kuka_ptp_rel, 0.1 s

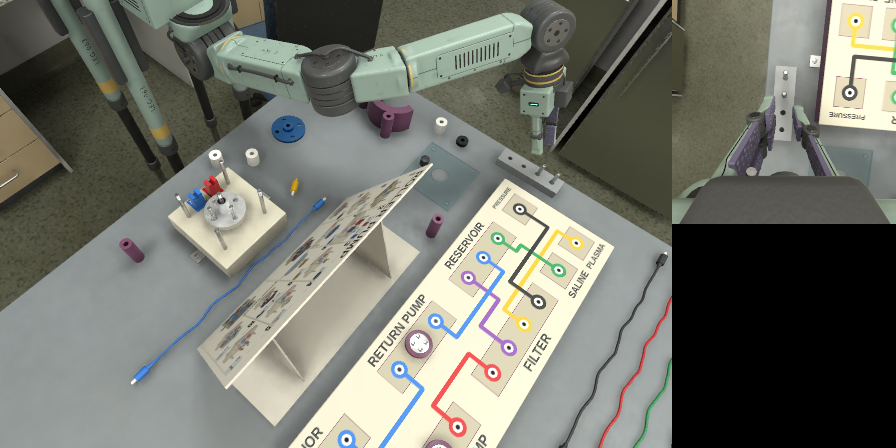R joints 3 107 -87 56 -95 86 -132, 900 293 107, 40 4 -91, 9 -100 0, 22. Torso joints 601. Base. Camera 938 -418 783, -29 37 -88, 75 66 3

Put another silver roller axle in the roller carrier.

PTP_REL {A1 -0.15, A2 -0.42, A3 -0.22, A4 -0.31, A5 -0.23, A6 -0.39, A7 -0.16}
